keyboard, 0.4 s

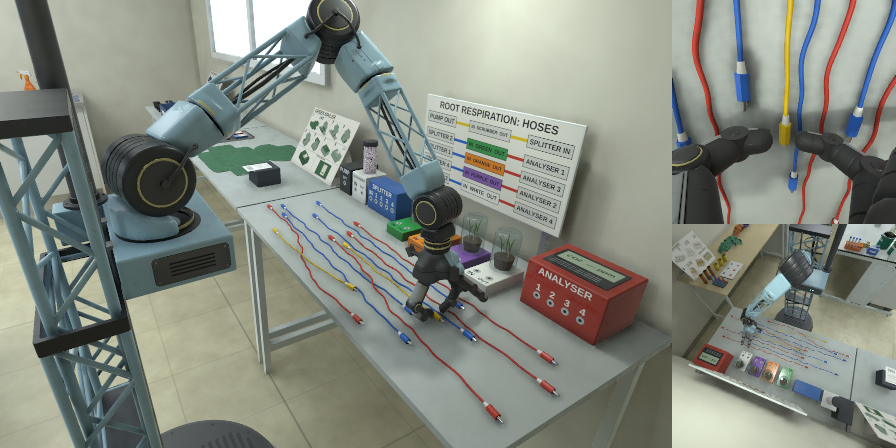R 246 643 839, 9 100 -5, 87 -5 49, 22, tips 0 -24 158, 30 125 157, 0 22 160, -30 125 157. Base. Camera 659, 0 43 90, 100 0 0

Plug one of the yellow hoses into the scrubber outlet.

> f6 x1
